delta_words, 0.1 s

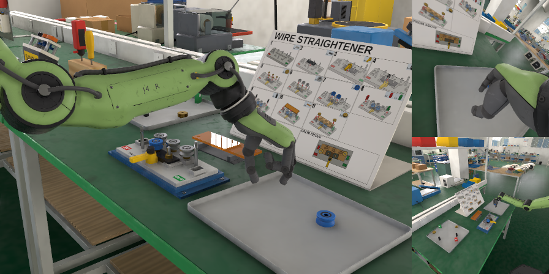R 119 362 754, 0 100 0, 100 0 -9, 22, tips 15 20 124, 15 73 125, 6 43 74, -10 40 66. Base. Camera 423, 0 35 94, 100 -1 0

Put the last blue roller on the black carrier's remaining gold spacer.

R right 0 open 1t500500500i500499500m500500500r500500500 B502500499
